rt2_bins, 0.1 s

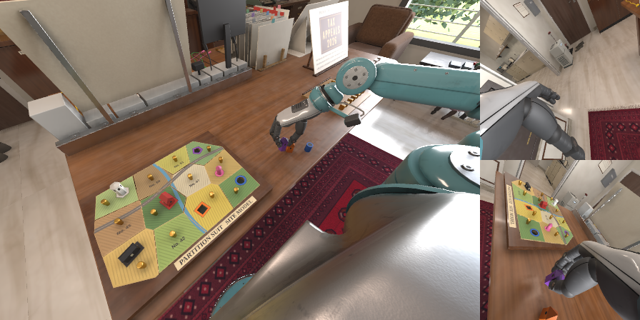R 382 -371 88, 0 0 -100, 73 68 0, 12, tips 15 32 125, 24 59 126, 6 59 125. L 94 539 309, 0 0 -100, -78 -63 0, 96, tips 15 12 123, 21 -106 124, 4 -106 125. Base. Head -39 52. Camera 198 -48 437, 48 -39 -78, -63 -78 0

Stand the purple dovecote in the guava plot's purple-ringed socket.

0 141 142 133 128 128 145 255 128 130 127 128 127 127 128 128 128 128 128 128 128 128 128 0 128 128 128 128 128 128 128 128 128 128 128 128 128 128
